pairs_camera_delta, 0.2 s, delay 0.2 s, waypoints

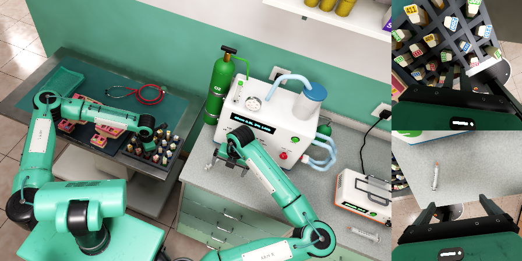R 127 145 1138, -11 58 81, 93 36 -13, 110. L -228 100 1368, -11 59 80, 42 76 -50, 15. Camera 1248, 11 -58 -81

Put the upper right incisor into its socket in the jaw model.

R: position x=+0 y=+0 z=+0 rotation rx=+0.0 ry=+0.0 rz=+0.0 | L: position x=+0 y=-3 z=-5 rotation rx=+0.6 ry=-0.2 rz=-0.4 grip=-4
